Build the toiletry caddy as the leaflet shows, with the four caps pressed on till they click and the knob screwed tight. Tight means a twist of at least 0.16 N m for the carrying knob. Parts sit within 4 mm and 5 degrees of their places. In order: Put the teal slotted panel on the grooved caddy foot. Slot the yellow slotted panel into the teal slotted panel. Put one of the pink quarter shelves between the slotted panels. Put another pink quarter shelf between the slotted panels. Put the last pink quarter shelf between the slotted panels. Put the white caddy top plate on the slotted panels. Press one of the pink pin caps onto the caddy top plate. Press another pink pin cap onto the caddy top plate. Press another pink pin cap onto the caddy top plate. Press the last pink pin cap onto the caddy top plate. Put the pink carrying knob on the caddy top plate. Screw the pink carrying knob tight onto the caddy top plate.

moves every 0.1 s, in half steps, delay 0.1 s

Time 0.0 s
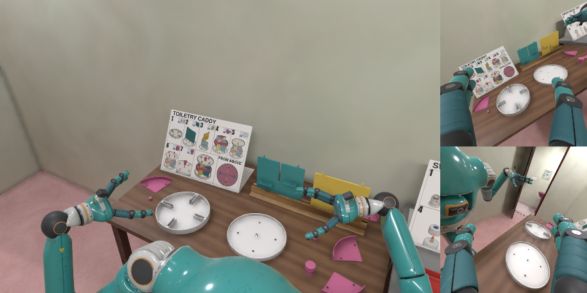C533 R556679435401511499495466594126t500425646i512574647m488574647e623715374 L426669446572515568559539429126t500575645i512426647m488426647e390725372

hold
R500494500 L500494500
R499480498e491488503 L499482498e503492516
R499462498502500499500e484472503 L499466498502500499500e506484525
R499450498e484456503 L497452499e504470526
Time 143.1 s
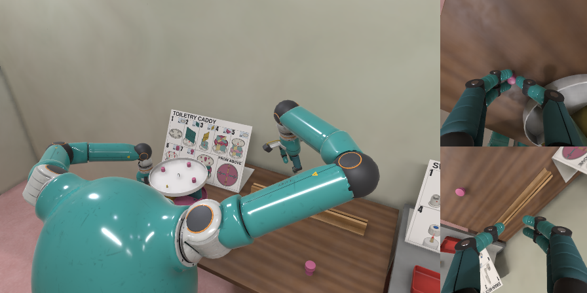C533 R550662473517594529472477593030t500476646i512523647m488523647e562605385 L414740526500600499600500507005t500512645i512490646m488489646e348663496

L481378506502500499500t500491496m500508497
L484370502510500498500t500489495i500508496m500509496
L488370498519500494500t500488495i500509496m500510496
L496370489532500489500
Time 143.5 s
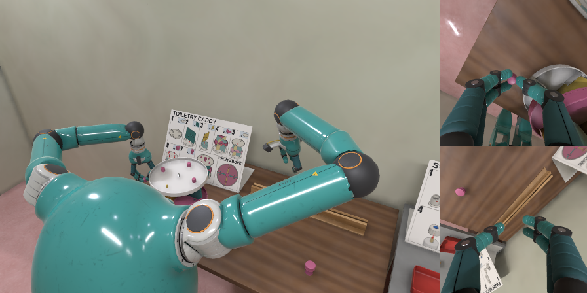C533 R550662473517594529472477593030t500476646i512523647m488523647e562605385 L411714527501600503600499507005t500512645i512490646m488489646e341650496

L506376476540500488500
L527394455532500487500
L551418434513500488500
L571448418499500492500e548484528
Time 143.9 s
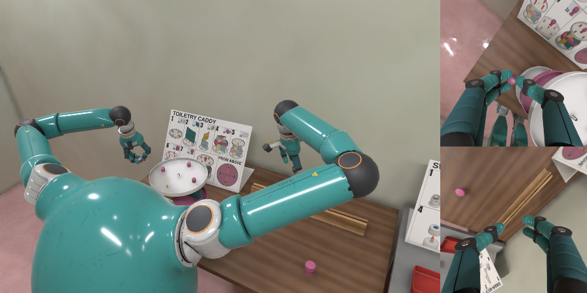C533 R550661473517594529472477593030t500476646i512523647m488523647e562605385 L412687523510596528599488506004t500511645i512490646m488490646e334637491

R500500500 L583470411488502496500e575494543
L588480407473502507500e607500552
L586486407461500516500e630502549
L578498419464500519500e622498535
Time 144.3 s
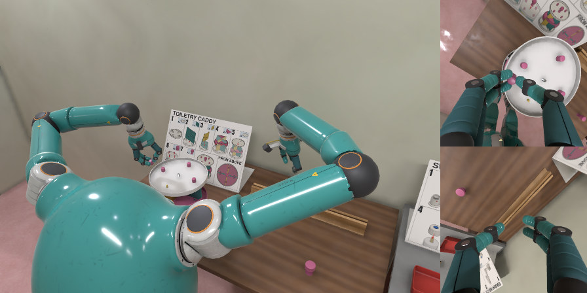C533 R550662473518594529473477593030t500476646i512523647m488523647e562606385 L429679503511597519599487506004t500511645i512490646m488490646e349635500

L564518433473500517500e599488521
L539530457485500510500e558494509
L516530481e523508504
L504522494e504510500
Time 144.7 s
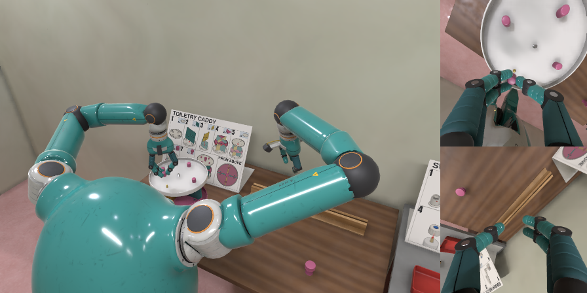C533 R550662473517594529473477593030t500476646i512523647m488523647e562605385 L443681488499600500600501508004t500511645i512490646m488490646e370634505

hold
hold
hold
L499518503
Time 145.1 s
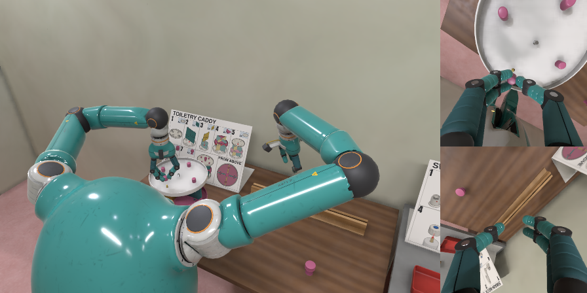C533 R550661473518594529472477593030t500476646i512523647m488523647e562605385 L443684487499600499600501508004t500511645i512490646m488490646e371635505

L500534504
L501534502498500501500
L503524501
L500522500
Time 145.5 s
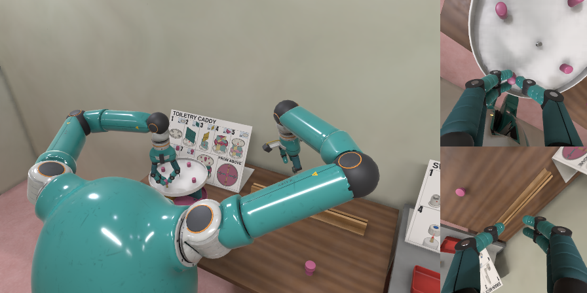C533 R550662473517594529472477593030t500476646i512523647m488523647e562605385 L443689488499600499600501508004t500511645i512490646m488490646e371638505

L500522500
L500522500
L500522500
L500520500
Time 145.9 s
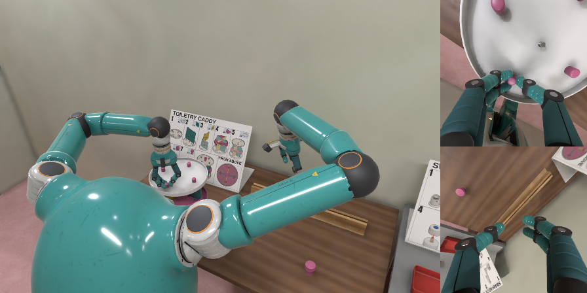C533 R550661473518594529472477593030t500476646i512523647m488523647e562605385 L443693488499600499600501508004t500511644i512491646m488490646e371640505

hold
L498508501
L497500499
L498498501
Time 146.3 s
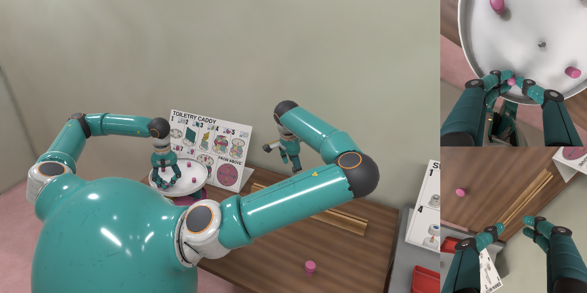C533 R550662473517594529472477593030t500476646i512523647m488523647e562605385 L443694488499600499600501508003t500511644i512491645m488490646e371641505

hold
hold
hold
Lt500491496i500507497m500507497
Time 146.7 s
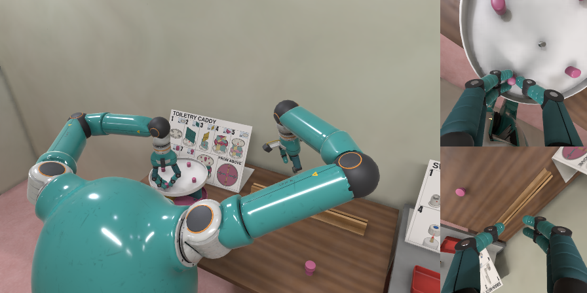C533 R550661473518594529472477593030t500476646i512523647m488523647e562605385 L443693488499600499600501508004t500511645i512491645m488490646e371641505

Lt500497499i500502499m500502499
Lt500501500i500499500m500499500
Lt500502500i500498500m500498500
Lt500503500i500497500m500497500
Lt500503500i500497500m500497500
Li500497500m500497500
hold
R502502499t500496500i500504500m500504500 L500496500t500504500i500495500m500495500
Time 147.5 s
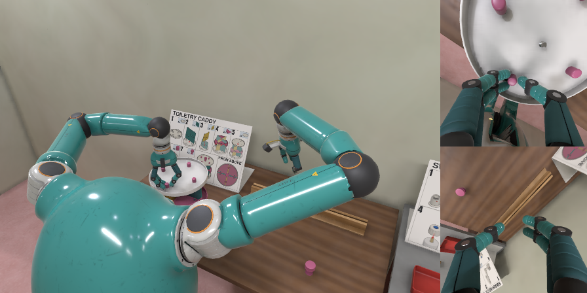C533 R550661473518594529472477593030t500476646i512523647m488523647e562605385 L443693488499600499600501508012t500516645i512486646m488486646e370641505

R503514492497492499500t500490500i500510500m500510500 L498470501502500499500t500508501i500492501m500492501
R507528480492482497500 L492442507507500495500i500492501
R514546464488464492500 L465430531520500486500
R520564453484448487500 L436434556530500479500t500502500
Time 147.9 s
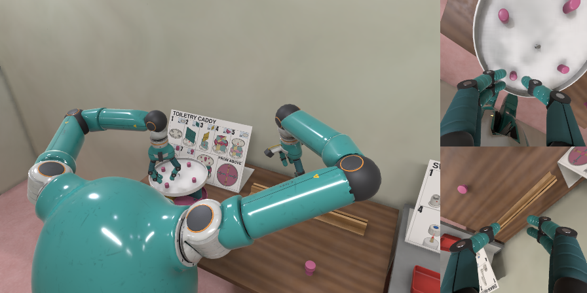C533 R551666470517595527463481591047t500467646i512531647m488531647e563606384 L442685490502600503600498508026t500523646i512479646m488479647e369637505

R521574444481434480500 L416448575534500482500
R522580442481424475500 L409464584528500489500
R522582442481418473500 L407472591519500499500
R523578444479416474500 L407472591511500506500
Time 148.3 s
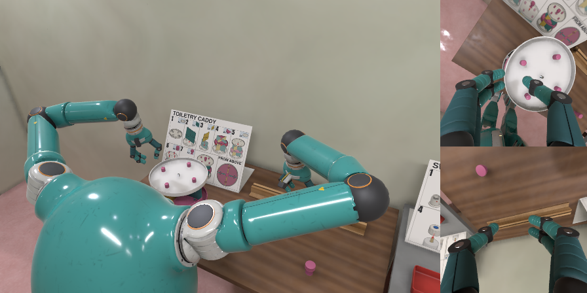C533 R556682458519595523421501562050t500466646i512533647m488533647e565612375 L424674507514596525599484506029t500524646i512478646m488478647e344630497

R523576444478416477500 L407468591506498510500
R522574446477416479500 L413466584503498512500
R522574446473416487500 L426468573504498509500
R522576446469418497500 L441472558506498504500e475482476
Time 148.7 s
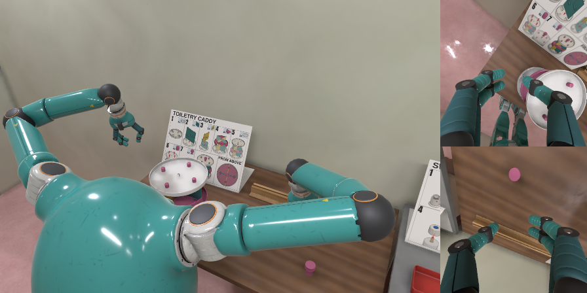C533 R560699446521596520402522501050t500466646i512533647m488533647e565616367 L404667526508596528599490506029t500524646i512478646m488478647e331626488

R522580448467422509500 L460480540507500501500
R520580453467426515500e504506520 L477488522
R516576465474436517500 L489496511
R511564478484452515500
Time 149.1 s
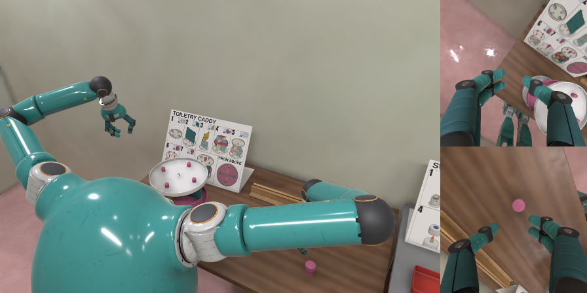C533 R564716435507600506417509445050t500466646i512533647m488533647e566619367 L397664534507595532599491505029t500524646i512478646m488478647e326623484

R505552485490472508500
R503536492497486503500
R501518497498494501500
hold
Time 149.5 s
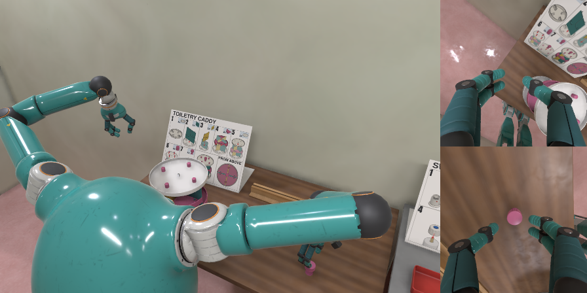C533 R565726432500600501429501430050t500466646i512533647m488533647e567621373 L396664534507595532599491506029t500524646i512478646m488478647e326623483

L500500500
hold
R500504500
R500524500503500501500
R498546501t500504500i500496500m500496500
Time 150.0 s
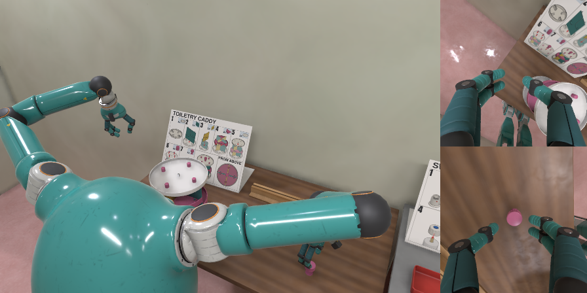C533 R565726432500600501429501430050t500466646i512533647m488533647e567622374 L396664534507595532599491506029t500524646i512478646m488478647e326623483

R500548500t500508499i500494499m500494499
R500538500t500503500i500497500m500496500e503512525
R500520500t500509498i500493499m500492499e501504514
Rt500499500i500500501m500501500e500502506
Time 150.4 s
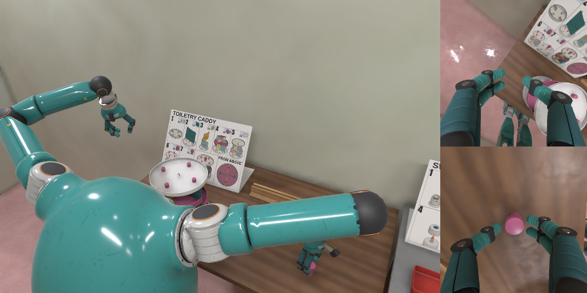C533 R565735433500600501429501430040t500471645i512529646m488529647e568625379 L397664534507595532599491506029t500524646i512478646m488478647e326623484

Ri500501500m500501500
Rt500502501i500497500m500496500
R500502500t500511501i500488500m500488500
hold
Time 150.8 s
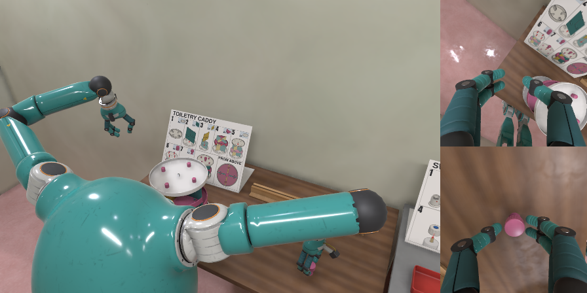C533 R565736433500600502429501430039t500472645i512528647m488527646e568625379 L396664534507595532599491506029t500524646i512478646m488478647e326623484

Rt500503499i500498499m500498499
Rt500513494i500491496m500491496
Rt500524488i500483493m500483493
Rt500529485i500478491m500478491
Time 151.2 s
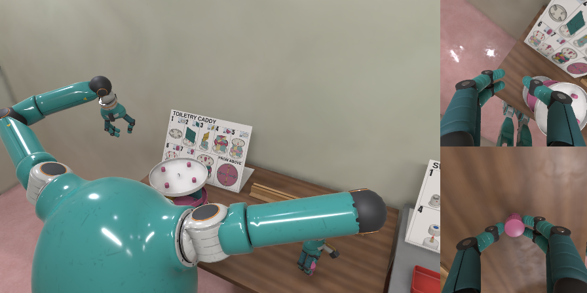C533 R565736433500600502429501430027t500478646i512522646m488521646e568625379 L396664534507595532599491506029t500524646i512478646m488478647e326624484

Rt500527486
Rt500527487i500477491m500476491
hold
hold
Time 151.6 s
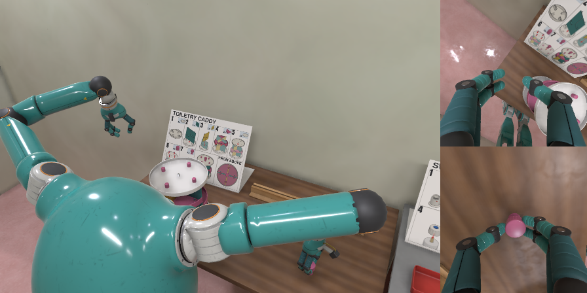C533 R565736433500600502429501430024t500480644i512521646m488521646e568625379 L396664534507595532599491506029t500524646i512478646m488478647e326624484

R491470506500496500500
R479438513500490500500
R454418529500484500500
R427416544500478500500
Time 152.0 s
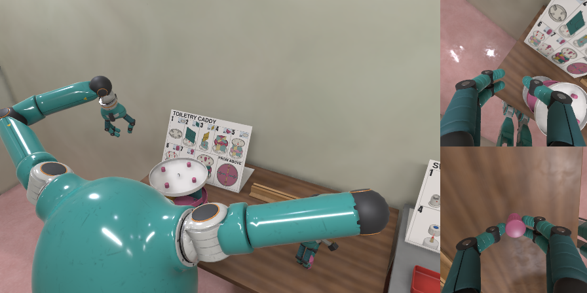C533 R562728435500600502432501426024t500480644i512521646m488521646e568623377 L397664534507595532599491506029t500524646i512478646m488478647e326623484

R410420555500472500500e493474537
R403428560500470500500
R400434564498470501500
R400440562498468501500
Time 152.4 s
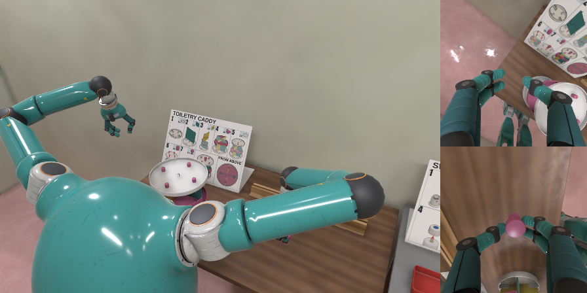C533 R543711447500600502449502414024t500480644i512521646m488521646e567617382 L396664534506595532599491506029t500524646i512478646m488478647e326623484

R400442562500466500500
R398442562501466502500e470470587
R399442564499466503500e461466591
R399442564500464500500e453470592
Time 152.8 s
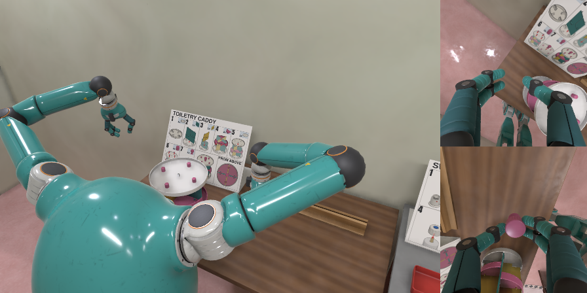C533 R521698460499600502472501404024t500480644i512521646m488521646e562612401 L397664534506595532599491506029t500524646i512478646m488478647e326624484

R398444562500464500500e447474588
R398444562501464502500e441476584
R396442563501464502500e435476580
R398444562500464500500e430482578
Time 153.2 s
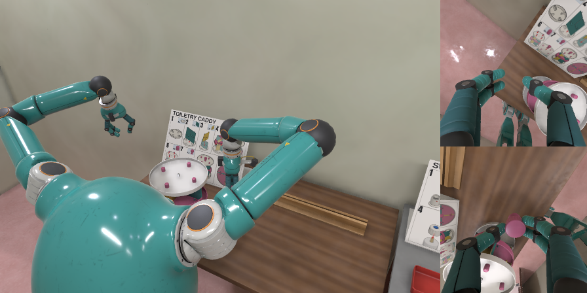C533 R499685474499600501500501400024t500480644i512521646m488521646e551606420 L396664534506595532599491506029t500524646i512478646m488478647e326623483

R399442564500466500500e423482572
R398444562501466502500e417486568
R396450563501468502500e411490564
R395458566500470500500e404498562
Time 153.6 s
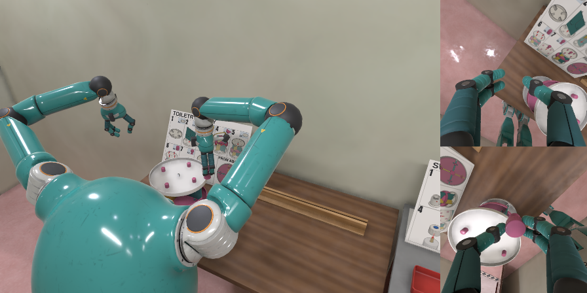C533 R477673487499600501526501403024t500480644i512521646m488521646e534602436 L396664534506595532599491506029t500524646i512478646m488478647e326623484

R395476566502472499500e399510560
R401498559503476501500t500526488i500476491m500475490e402520552
R425524545503480501500e425528539
R455546529502486499500e454534529
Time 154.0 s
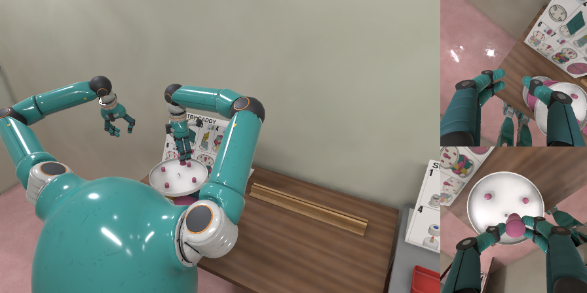C533 R455669501499600500544501410024t500480644i512521646m488521646e512604449 L396664534506595532599491506029t500524646i512478646m488478647e326623484

R482546514e481528518
R495530504501498502500e499516507
R500512500
R500506500
